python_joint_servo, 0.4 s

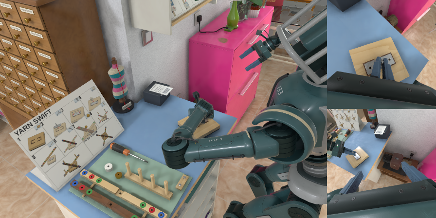R joints 1 57 26 133 -93 81 -7, 399 -290 237, 59 49 -64, 64 -77 0, 110. L joints 77 41 -96 117 -127 50 37, 454 38 64, 39 -46 -80, -76 -65 0, 7. Torso joints 360. Base. Camera -50 834 909, 52 -57 -64, -77 -64 -6
right.servo_j([0.024, 1.001, 0.462, 2.315, -1.628, 1.421, -0.117])
right.gripper.move(0.110)
left.servo_j([1.352, 0.718, -1.678, 2.043, -2.209, 0.874, 0.647])
left.gripper.move(0.007)
torso.move(0.360)
base.move(0.000, 0.000, 0.000)

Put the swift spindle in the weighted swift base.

left.servo_j([1.350, 0.718, -1.679, 2.042, -2.211, 0.872, 0.647])
left.gripper.move(0.026)
